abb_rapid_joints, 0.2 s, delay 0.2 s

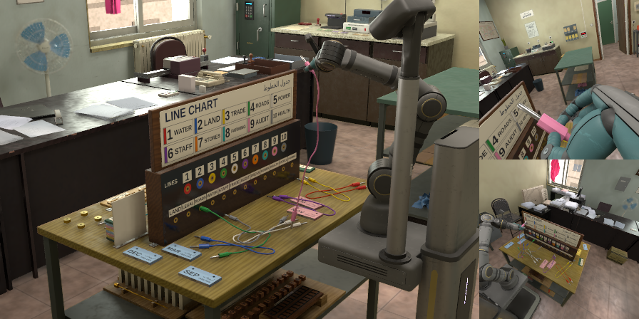R joints -26 -31 12 99 120 -96 -39, 331 12 554, 86 -11 -50, -13 -99 0, 2, tips 15 28 90, 15 48 91, 5 37 53. Torso joints 553. Base. Camera -736 1706 942, 59 -74 -32, -79 -62 -1
MoveAbsJ [-25.8,-30.7,12.2,99.4,119.6,-95.7,-39.0], vmax, fine, tool0;
g_MoveTo 2.1;
Set_thumb [15.1,28.2,89.6];
Set_index [15.4,48.4,91.0];
Set_middle [5.1,37.4,52.8];
Set_torso [552.9];
Set_base [0.0,0.0,0.0];

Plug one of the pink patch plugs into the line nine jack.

g_MoveTo 0.0;
Set_thumb [19.4,52.7,74.5];
Set_index [22.4,24.9,69.1];
Set_middle [5.1,37.4,52.7];
